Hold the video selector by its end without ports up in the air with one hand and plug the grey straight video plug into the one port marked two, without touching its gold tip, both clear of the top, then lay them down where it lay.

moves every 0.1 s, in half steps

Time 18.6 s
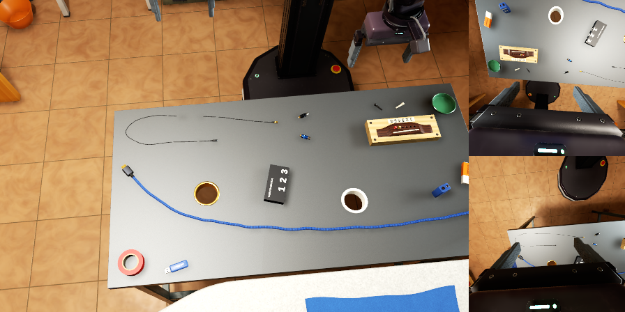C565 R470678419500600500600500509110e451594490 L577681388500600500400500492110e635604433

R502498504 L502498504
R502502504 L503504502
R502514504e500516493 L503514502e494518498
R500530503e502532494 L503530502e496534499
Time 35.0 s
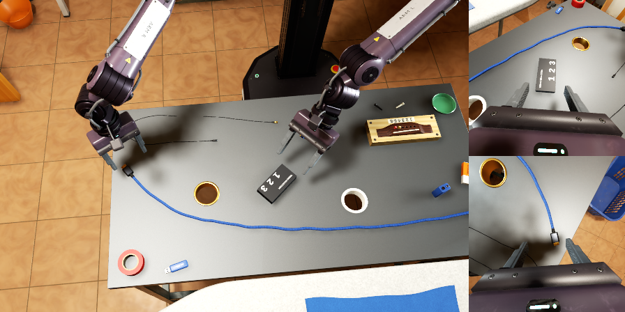C565 R429742357514597480418500443076e469662433 L534740353454574451427500569072e621655427

R503532500500498500500 L493532490
R502538497498498499486 L489540487498500499493
R504536498498498499500 L490540490e470554503
R507528500 L495532494500500500500
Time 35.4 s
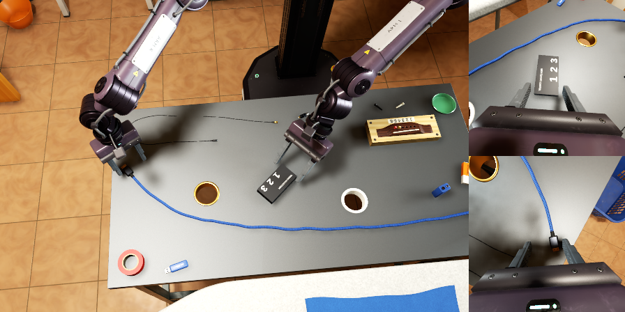C565 R428751356515597481419501442062e471670432 L531749350454574451427500569065e617663428

R509518501 L498522499
R506508505499500502500 L500510500
R505502506 L500504503
hold
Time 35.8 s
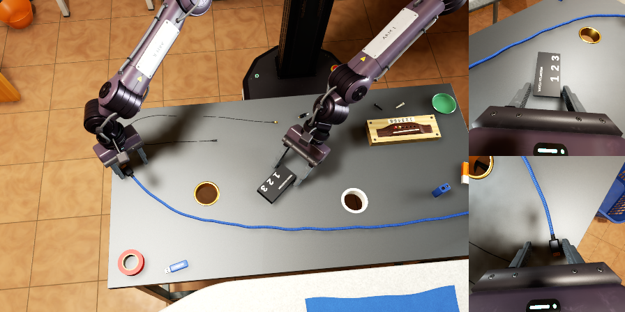C565 R429754355514597480419500441062e472672431 L531753349454575452427500569065e615667428

hold
R504496508500500500460 L503498502500500500460
R504496508500500500460 L503498502500500500460
R505496506500500500460 L503498502500500500460
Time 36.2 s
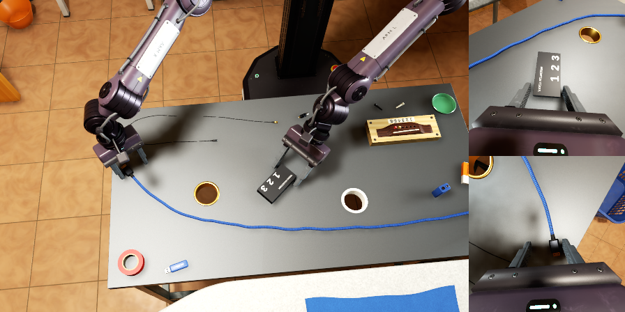C565 R429754355514597481419500441058e472672431 L531753349454575452427500569065e615667428

R505496506500500500460
R505496506499500502460 L502496504500500500460
R505496506499500502470 L502496504500500500490
L503496502499500502490
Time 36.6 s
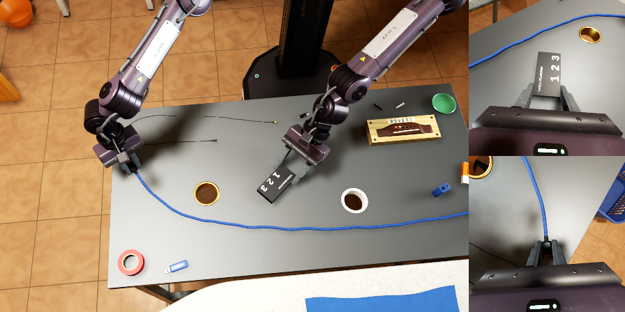C565 R429754355514597480419500441019e472672431 L531753349454575452427500569051e615667428

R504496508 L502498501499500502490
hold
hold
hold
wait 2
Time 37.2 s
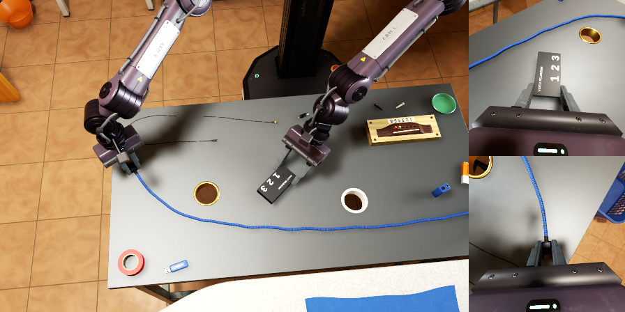C565 R429754355514597480419500441019e472672431 L531753349454574451427500569051e615667428

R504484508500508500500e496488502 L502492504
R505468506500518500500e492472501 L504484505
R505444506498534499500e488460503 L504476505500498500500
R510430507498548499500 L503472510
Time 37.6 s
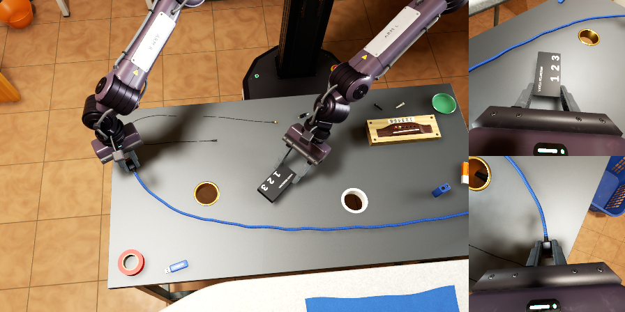C565 R429748354511597478411500454021e470665433 L531750349454575451427500568052e616665428

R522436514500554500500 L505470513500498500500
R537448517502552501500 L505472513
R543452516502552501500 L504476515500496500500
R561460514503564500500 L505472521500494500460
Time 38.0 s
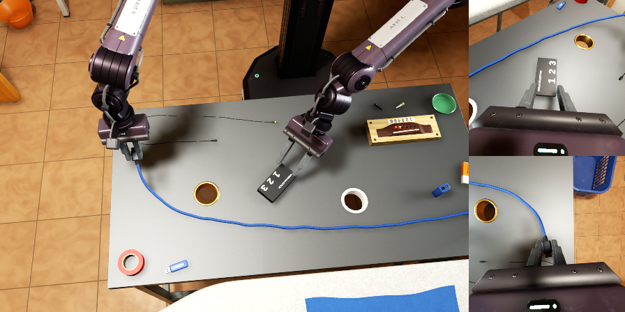C565 R435735356501597475400500494019e458656444 L531745352455575450426500567041e619661427

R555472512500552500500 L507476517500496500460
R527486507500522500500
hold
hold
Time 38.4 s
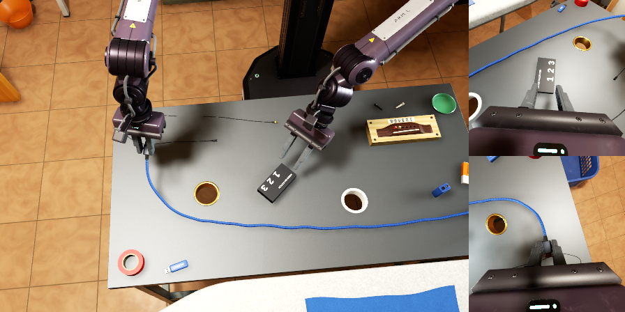C565 R442732358496597476401500517019e455655447 L532742354456575450424500565029e620659427

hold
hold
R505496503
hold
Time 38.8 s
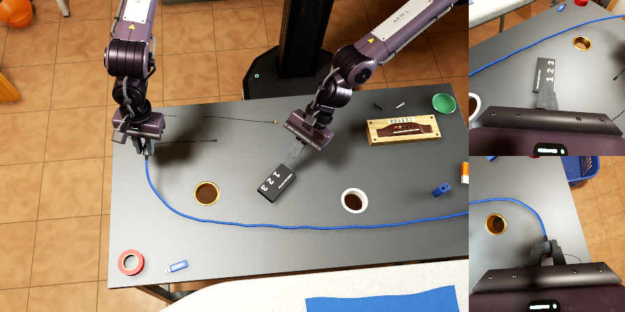C565 R441732358496597476401500517019e455655447 L532742354456575450424500566000e620659427

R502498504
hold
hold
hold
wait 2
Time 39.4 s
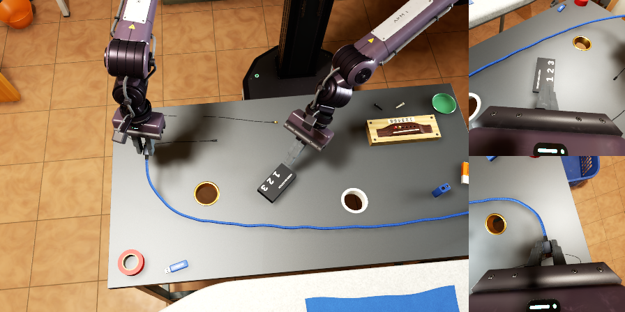C565 R441732358496597476401500517019e455655447 L532742354456575450424500566000e620659427

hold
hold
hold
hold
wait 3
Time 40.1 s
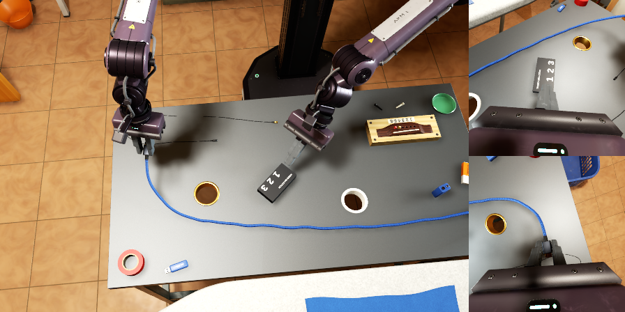C565 R441732358496597476401500517019e455655447 L532742354456575450424500566000e620659427

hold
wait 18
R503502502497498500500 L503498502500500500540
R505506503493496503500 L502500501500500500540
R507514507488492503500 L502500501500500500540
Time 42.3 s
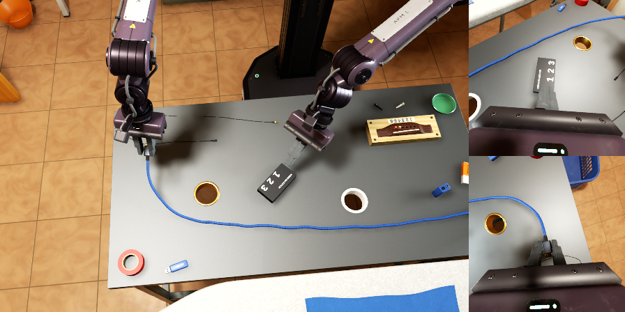C565 R442734358495596473401499514019e454656449 L532742353456575450425500566000e620659427

R508522506482488502500 L502500501500502500540
R510526507479486502500 L503500500499502502540
R513530507476484503500 L503502500499500502540
R515530506476482503500 L504502498500500500540
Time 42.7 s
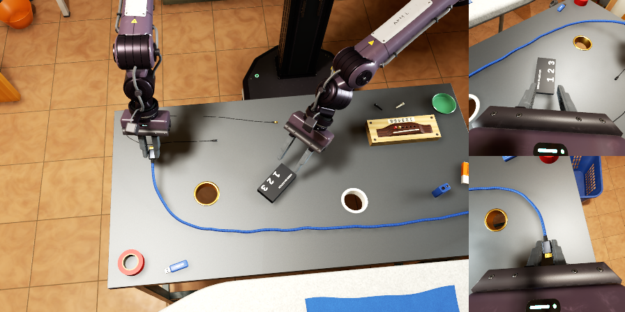C565 R444741359498590457400499503019e447660460 L532743353456574450425500566049e620660427

R514530508477484501500 L504502498500502500530
R511530508480486500500 L504502498
R510532507483490500500 L504502498
R508528503491494499500
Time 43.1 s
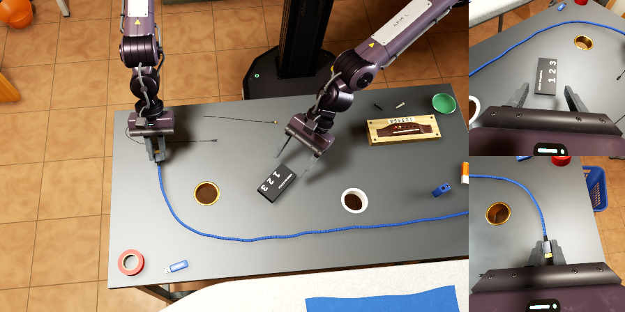C565 R446748360502584446400498494019e444663469 L532744352455574451426500567072e620660427

R503522502 L503500500
R502514501 L503500500
R500508503499500502512 L503500502
L502500504
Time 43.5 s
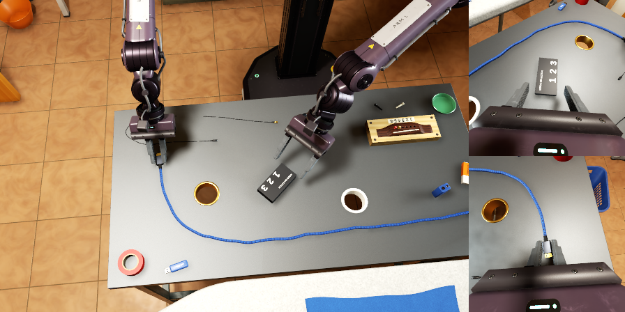C565 R446751360503584445400498493019e444664468 L532744351455574451426500567072e620661427

R502498504
hold
R500498503503500500500
R500500503510498500500 L502502501
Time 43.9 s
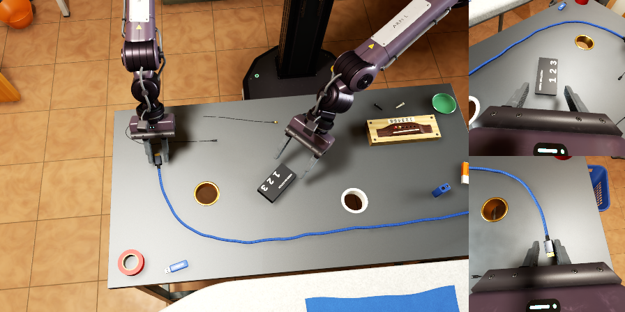C565 R446752360503585447400499493031e444664468 L532744352455574450426500567072e620661427

R502500501519498501500 L500506500498502499497
R503502502529496501500 L500514500
R502504504535494503500 L500518497499500502500
R502504504536496504500 L500520497
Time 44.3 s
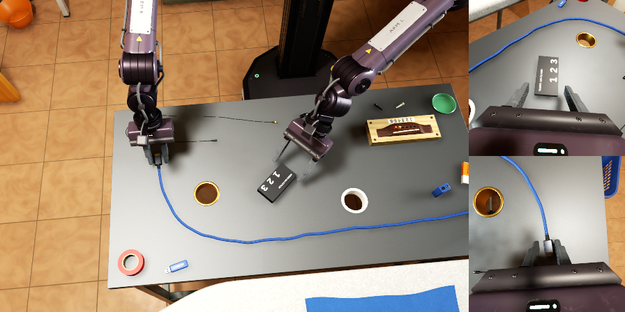C565 R446753360503594467401499489031e449663456 L532748351455574450426500567070e618664427

R504504505536496504500 L498520499
R503504507536494504500 L497514500500500500497
R501504506534494504500 L497512500
R503502507528496503500 L500510500
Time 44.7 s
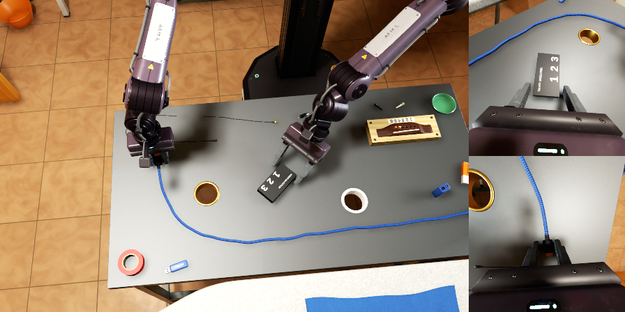C565 R446754360501600493401500485031e465663437 L531752350455574451426500567066e616667428

R503500507520498502500e610536422 L502506501e493520503
R505498503
hold
R500498510500500503500
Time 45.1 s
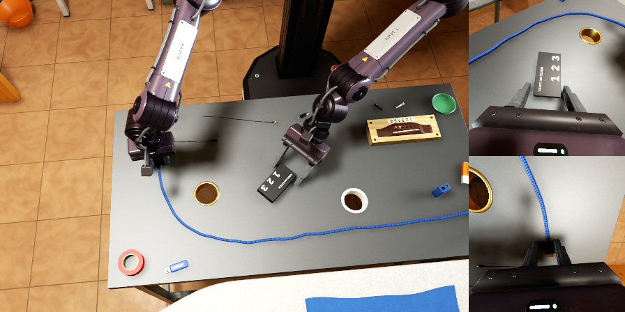C565 R446755360501600500401500484031e478667427 L531753350455574451426500567066e616669428

hold
hold
hold
hold
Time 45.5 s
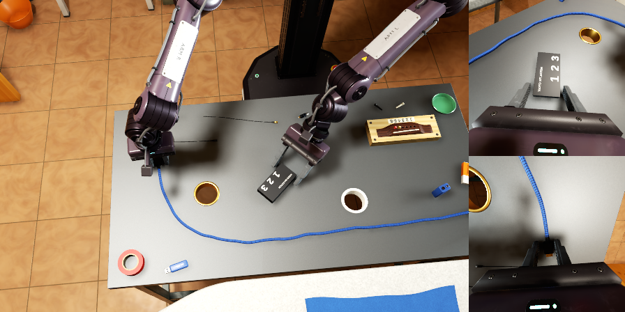C565 R446755360500600500401500484031e479667427 L531753350455574451426500567066e616669428

hold
R503496510
hold
hold
hold
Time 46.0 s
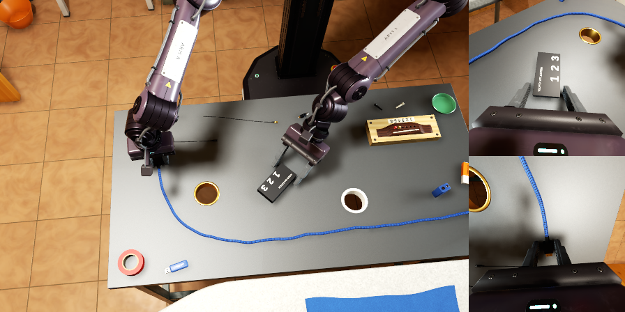C565 R446754360500600500401500484031e479667427 L531753350455574450426500567066e616669428

R502498514500496500500
R500498517500494500469 L503500502500500500460
L502500504500500500460
L502498504500500500460
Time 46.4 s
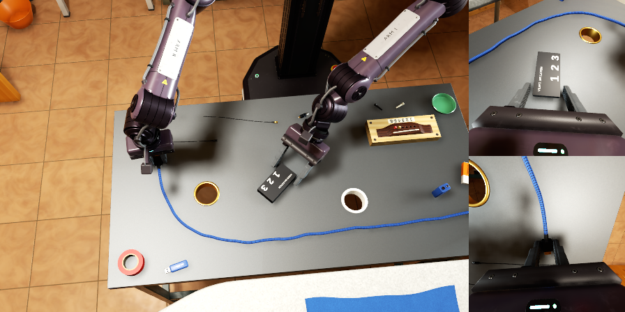C565 R445755361500600500402500482019e476666428 L531753350455574451426500567066e616669428

hold
hold
L503498502500500500460
L503498502500500500490
L502498504500500500490
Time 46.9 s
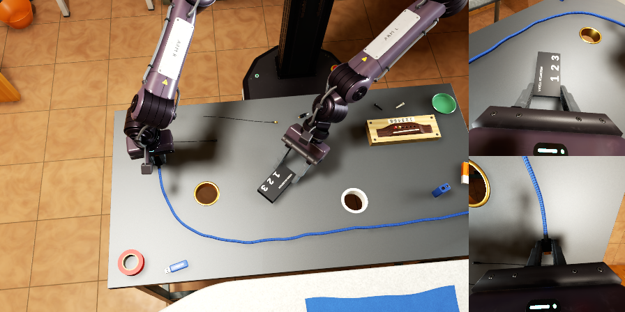C565 R445755361500600500402500482019e476666428 L531753350455574451426500567051e616669428

L502498504498500499490
hold
L502498504500500500500
hold
hold
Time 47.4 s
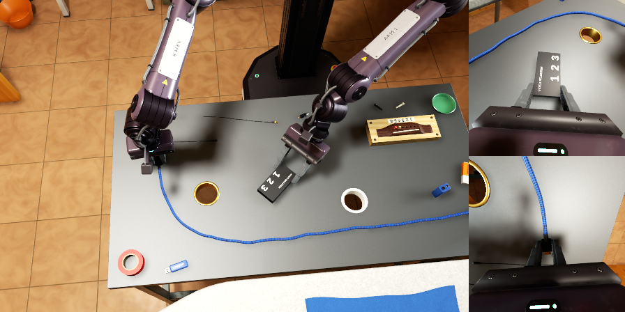C565 R445755361500600500402500482019e476666428 L531753350455574451426500567051e616669428

R503486510500506500500 L502492501
R503472510500516500500 L502486501
R506454509498528499500 L502478504
R511440508500540500500 L503474507
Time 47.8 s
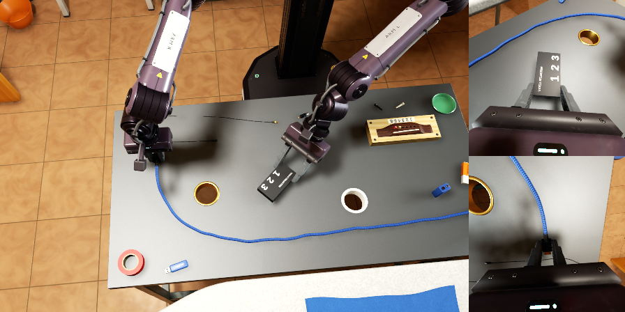C565 R445748361500600500400500498019e474663429 L531750350455575451426500567051e617668428

R523432509500552500500e490464507 L501470508499498502500
R539434508500560500500e481460513 L501466508499496502500
R549442511500566500500e484460516 L501464508500496500500
R560452509500570500500e492462511 L500462510500496500500
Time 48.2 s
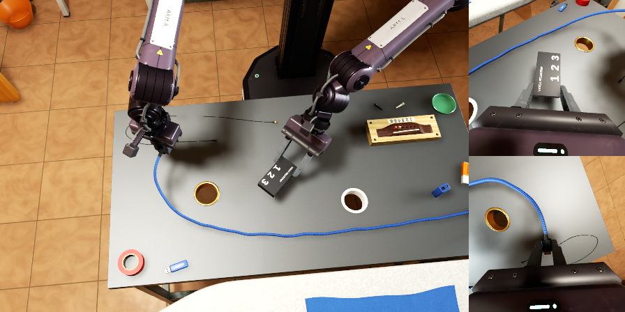C565 R454734362500600500410500544019e469653434 L531743351456574449424500565051e619663427

R567462509500574500500e499468504 L501462513500496500500
R571470507500574500500e506478499 L500462514500496500500
R571478507500574500500e511482495 L501464513499496502500
R570484506500574500500e515482493 L501468513499494502500
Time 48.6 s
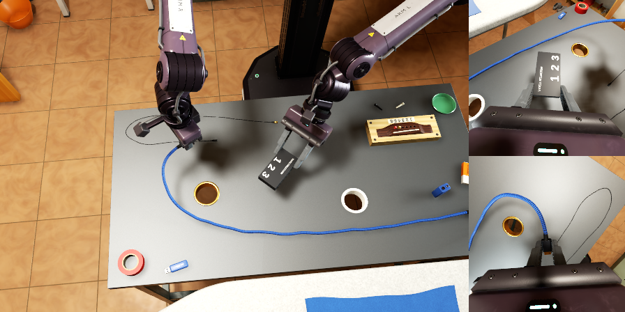C565 R469729362500600500448500585019e468646436 L530735353458574448422500563051e621658427

R571490504500574500500e515494489 L499472512
R571494504500574500500e519492487 L500474510500496500500
R570500506500574500500e520494485 L501480508
R573500505500574500500e520498485 L501486506
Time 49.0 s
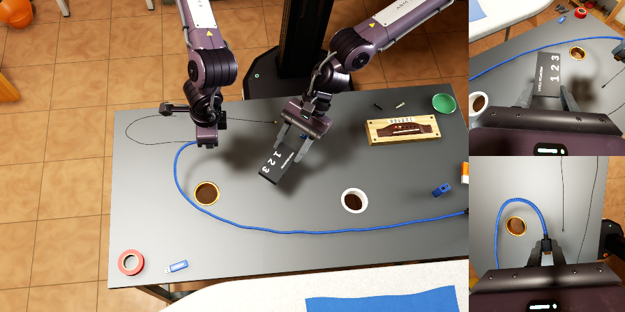C565 R484728363499600500502500600019e470644435 L530731355459574447420500561051e621655427

R578502504500572500500e526500481 L502492504
R579506503500568500500e532496479
R576506498500558500500e537500475
R567504492498546499500e540506472
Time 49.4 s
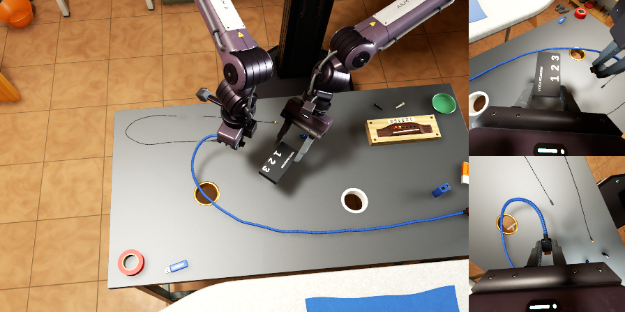C565 R501730362499600500548500588019e476643431 L530730355459574447420500561051e621655427

R557504486498530499500
R544502483500518500500
R534500483500510500500
R527500487e538500481
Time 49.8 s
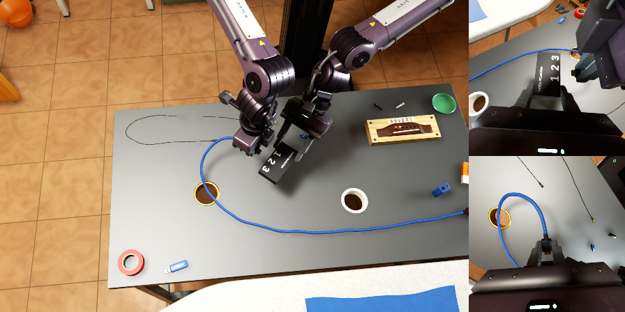C565 R510731358500600500559500581019e483644426 L530730355459574447421500561051e621655427

R517498490498502499500e529496487
R511498495e521498491
R504498501500502500500
hold
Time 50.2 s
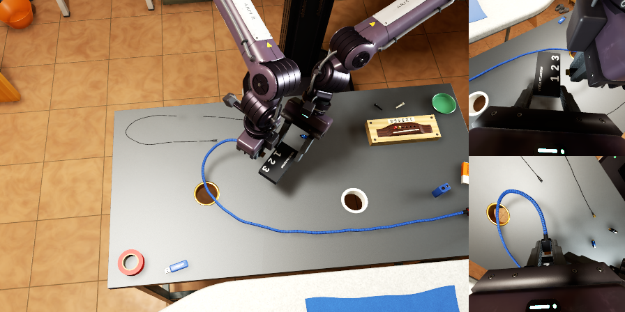C565 R512731357500600500560500580019e487643425 L530730355459574447421500561051e621655427

hold
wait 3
R500500500
hold
hold
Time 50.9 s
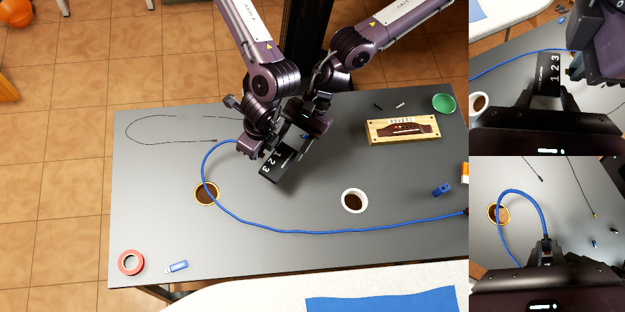C565 R512731356500600500560500580019e487643425 L530730355459574447421500561051e621655427

hold
hold
hold
R505498496
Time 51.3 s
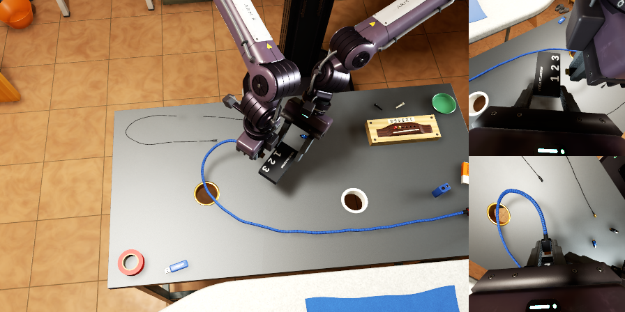C565 R512731356500600500560500580019e487643425 L530730355459574447421500561051e621655427

R513498489500502500500
R514498490
R511496495
R506498499
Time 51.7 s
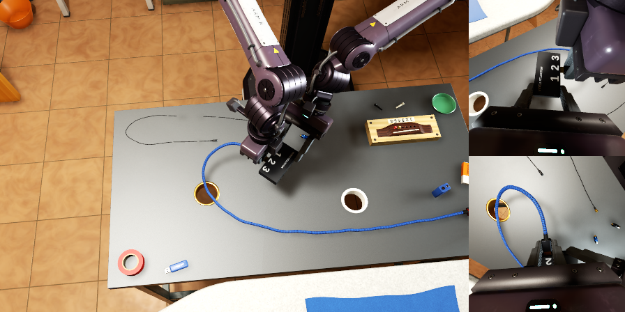C565 R514731353500600500561500580019e491644423 L530730355459574447420500561051e621655427

R506498499 L499496504
R508498499498500499500 L495496506500502500500
R508498499 L493498510500506503500
hold
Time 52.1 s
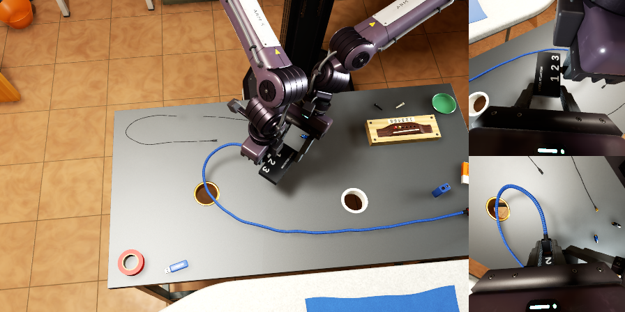C565 R514731353500600500561499579019e492644423 L530731355459574447420500561051e621655427

hold
L493496513
hold
R508496499
R512496497497500498500 L490496515502508501500
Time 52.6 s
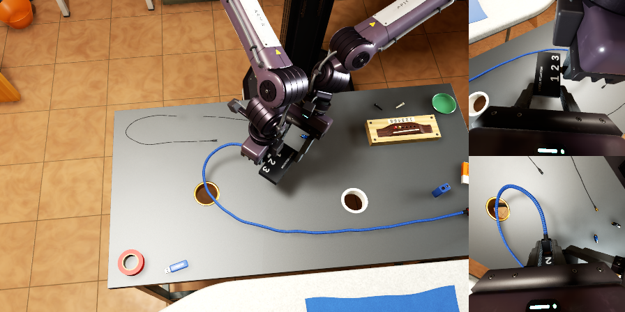C565 R515731353500600501561499579019e493644423 L530730355460574447420500560051e621655427

R517498493495500497500 L486496517502512504500
R519498491 L482496519502514504500
R519496491 L479496522502514504500
R517496493 L478496524
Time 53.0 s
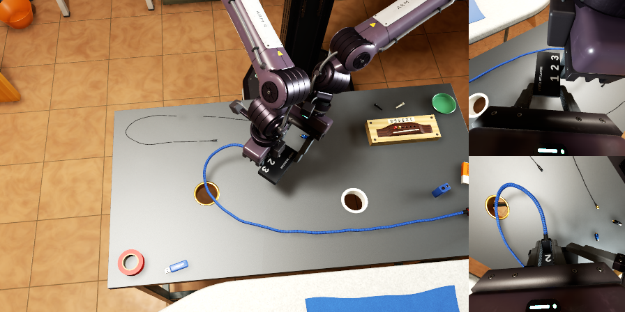C565 R516731352500600500561500579019e493645422 L530730355459575448422500562051e621655427

hold
R511496498 L488496516502508504500
R506496502498498499500 L495496511500504503500
R502496504 L501496506499500502500
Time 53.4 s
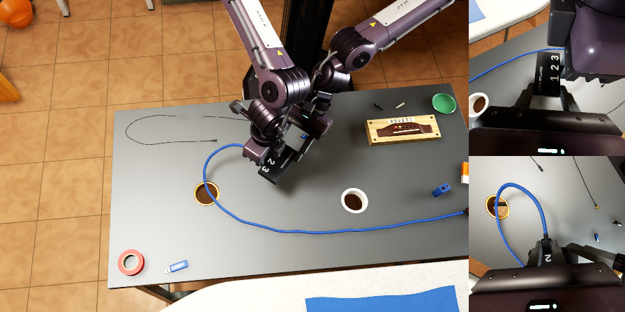C565 R516731352500600500561500580019e493645422 L530730355459574447421500562051e621655427

R500496507499500502500 L507496500499496502500
hold
R498498506
R498500506502500501500
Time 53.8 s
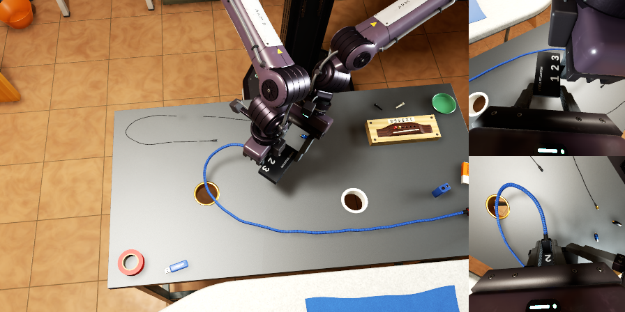C565 R516731352500600499561500580019e493644423 L530730355459574447421499561051e622655427

hold
L508498499498498499500
R498498506 L507498500
R499498504 L504498501
R500498503500500500514 L503498502500500500500
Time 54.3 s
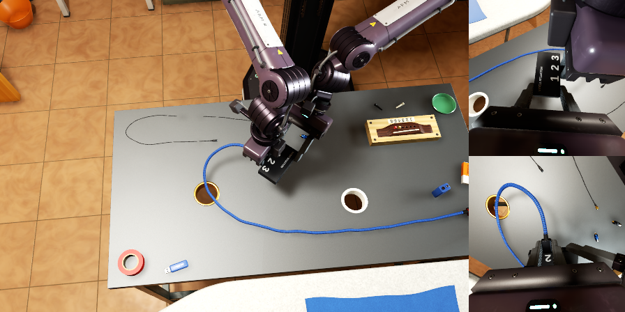C565 R516731352500600500560500580019e493644422 L530730355459574447421500561051e621655427

hold
L502498504
hold
R502498504
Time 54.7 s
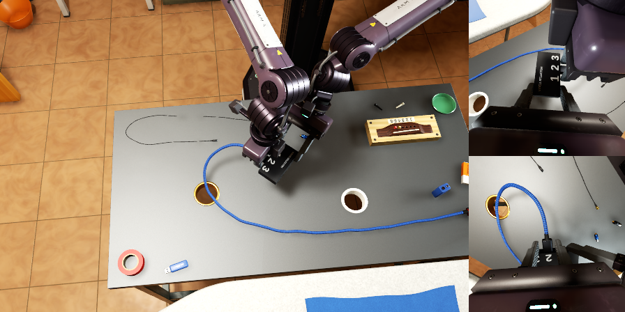C565 R515731352500600500560500580033e493645422 L530730355459575447421500561051e621655427

hold
R502496504 L502498501
R501488506 L502504501
R498476506 L502516504
R490456510 L503530500e488522499
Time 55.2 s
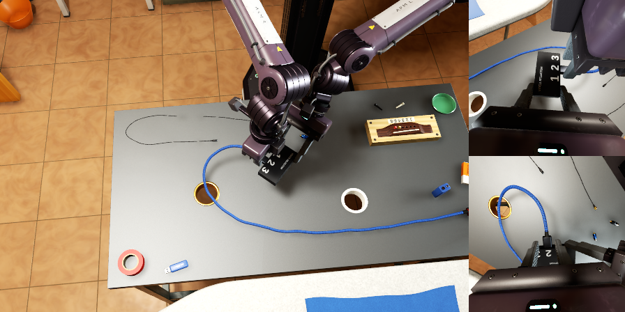C565 R515727353500600500560500580033e493643423 L530733355459575447421500561051e621657427

R481440513500500500504e497466510 L503542492e482528502
R461440516 L503550485e479536502
R442448520500500500508 L504552481499498502500e473544503
R429458520 L503546482e477540505
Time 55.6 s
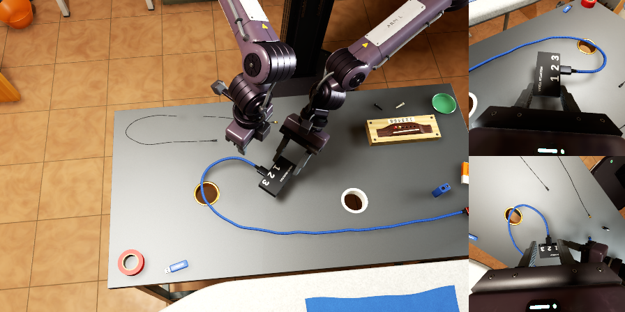C565 R504715355500600500560500580041e487636427 L530745351459574447420500561051e617663428

R427462519500500500503e480476520 L503540490e477534505
R432466520e487474518 L505530496
R442468520e487488511 L504520501
R460476515e493498503 L503512502
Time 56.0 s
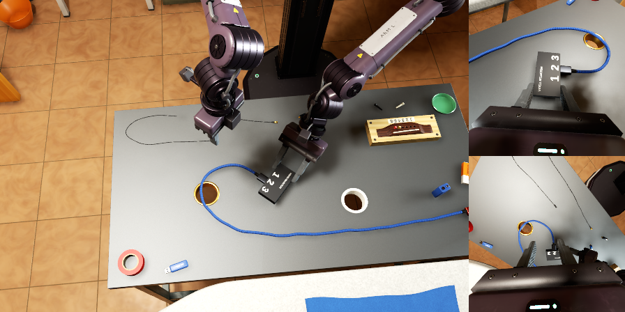C565 R490708359501600500560500580043e481631433 L530752349459574447420500560051e614668428

R476486510e502500497 L502508504500500500519
R488494506
hold
L503498502
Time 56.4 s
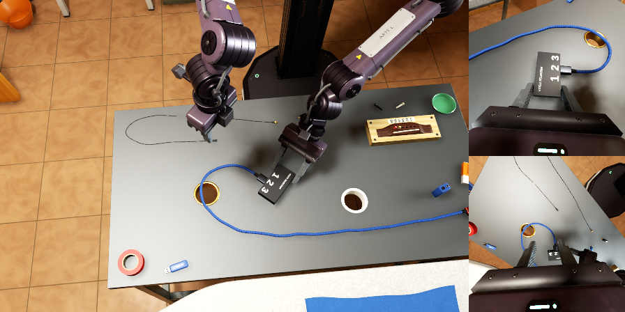C565 R487707359501600500560500580043e479630434 L530753350459574447420500560064e614669429

hold
hold
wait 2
L504488505
L505476506
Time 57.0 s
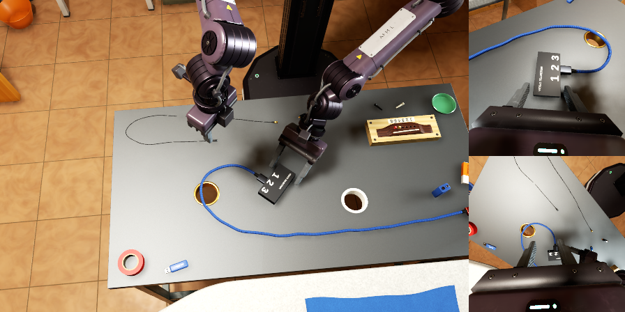C565 R487707359500600500560500580043e479630434 L530752350459574447420500560070e615669428

L507458510
L511442515
L514430518
L513426519e524456497
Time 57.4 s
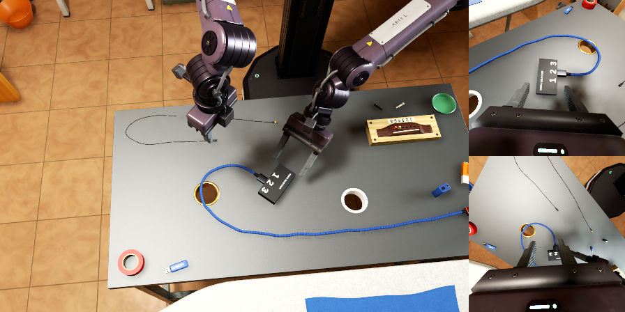C565 R487707359500600500560500580043e479630434 L532740352459574447420500560070e621661427

L512430518e517454500
L511438515
L511454513
L506472509
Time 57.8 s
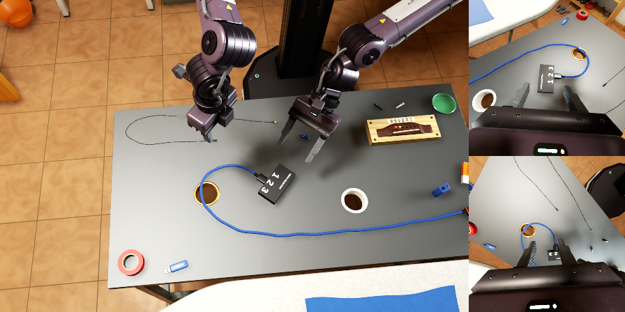C565 R487707359500600500560500580043e479630434 L535727355459574447420500560070e626652427

L504486505
hold
hold
hold
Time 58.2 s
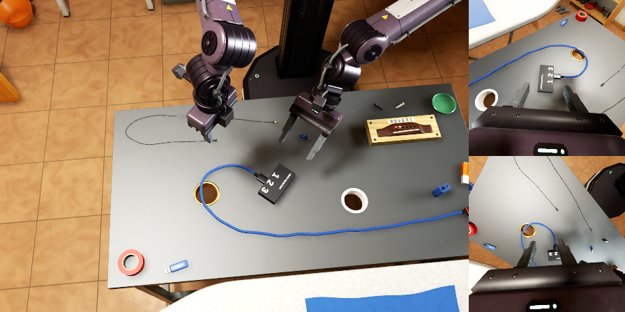C565 R487707359500600500560500580043e479630434 L535726356459574447420500560070e627652428

hold
hold
hold
hold
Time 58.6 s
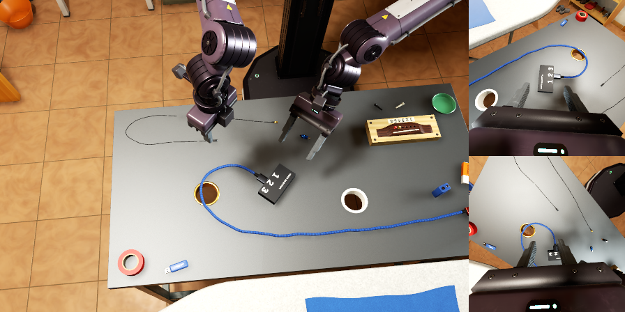C565 R487707359500600500560500580043e479630434 L535726356459574447420500560070e627652428

hold
